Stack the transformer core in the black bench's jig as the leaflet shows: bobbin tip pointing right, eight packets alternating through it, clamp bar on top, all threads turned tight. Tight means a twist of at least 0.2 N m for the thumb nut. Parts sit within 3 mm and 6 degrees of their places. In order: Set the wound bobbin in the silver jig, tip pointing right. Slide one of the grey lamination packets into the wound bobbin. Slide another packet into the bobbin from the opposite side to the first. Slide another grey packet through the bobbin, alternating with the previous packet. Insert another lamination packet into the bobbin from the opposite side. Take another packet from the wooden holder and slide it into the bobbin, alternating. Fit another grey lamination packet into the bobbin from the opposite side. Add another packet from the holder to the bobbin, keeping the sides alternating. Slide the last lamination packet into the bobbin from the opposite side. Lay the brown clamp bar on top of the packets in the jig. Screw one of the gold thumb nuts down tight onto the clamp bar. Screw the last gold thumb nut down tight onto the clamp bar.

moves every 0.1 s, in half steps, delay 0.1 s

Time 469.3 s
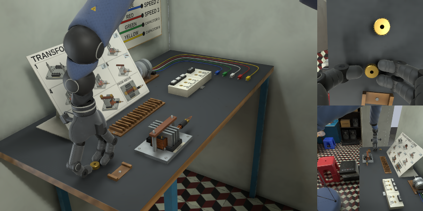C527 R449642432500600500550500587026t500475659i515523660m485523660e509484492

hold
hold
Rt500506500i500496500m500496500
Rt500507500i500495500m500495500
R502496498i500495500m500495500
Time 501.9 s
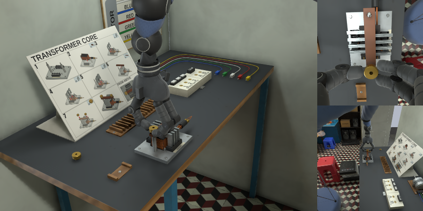C527 R490623448500600500589500454023t500477658i515521660m485521660e536477527

R502496498500402500500
R502498498500400500500e499494494
R503498496500400500500
R505498497500402502500
R504496499500400502500
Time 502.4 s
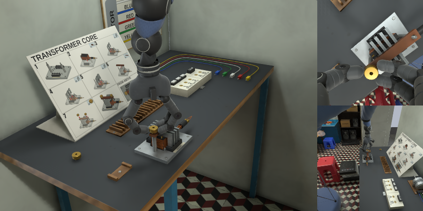C527 R490623448500600500594500533023t500477658i515521660m485521660e535473524

R504496499500400500500
R504496499500402500500
R505498497500402500500
R505498497498400500500
R504496499498402500500
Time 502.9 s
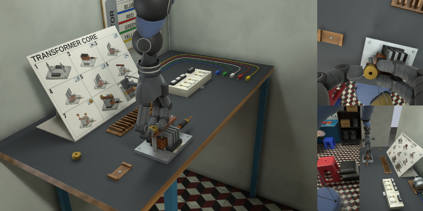C527 R491623447500600500523500597023t500477658i515521660m485521660e536467519

R504496501500400502500
R504496499500402502500
R504498499500402500500
R504498499500402500500
R504498501500410500500
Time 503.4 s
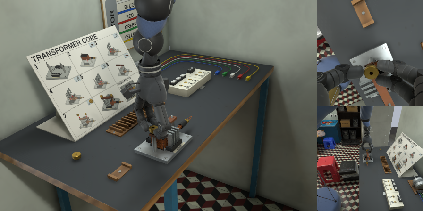C527 R491623447500600500445500583023t500477658i515521660m485521660e536463515

R504496499500446500500
R504496501500480500500
hold
hold
R502498498500504500500t500505500i500495500m500495500
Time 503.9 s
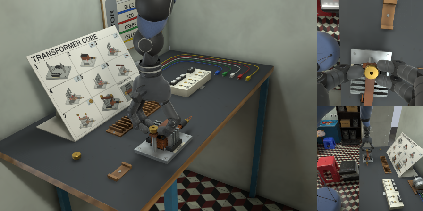C527 R491623448500600500415500553023t500477658i515521660m485521660e536461513

R502498498500510500500
R502496498500526500500t500505500i500495500m500495500
R502496498500544500500t500499500i500499500m500495500
R502496498500568500500t500501499i500499499m500499499
R500498498500586500500t500503497i500497498m500498498
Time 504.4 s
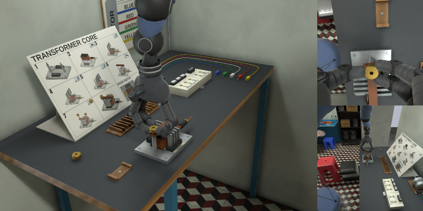C527 R491623448500600500426500567015t500480659i515518660m485517661e536462514

R500498498500598500500t500506496i500496497m500497497
R500496500500600500500t500505497i500496498
R500496500502600500500t500506498i500495499m500496499
R500496500502598500500i500496499m500496499
R500494500500600500500
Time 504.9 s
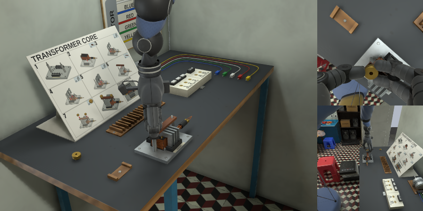C527 R491624447500600500502500600014t500480658i515516659m485516659e536467519

R500496502500600500500
R502496502500600500500
R502496502500600500500
R502496502500600500500
R502496502502600500500
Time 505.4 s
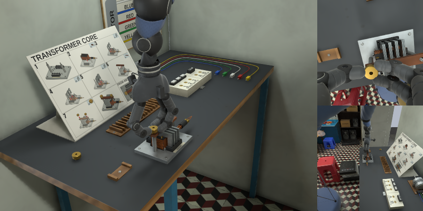C527 R490623448500600499586500552013t500480659i515516660m485516660e536474524

R502496502502600500500
R502496502500600500500
R502496502500598500500
R504496503500600498500
R504496501500598498500
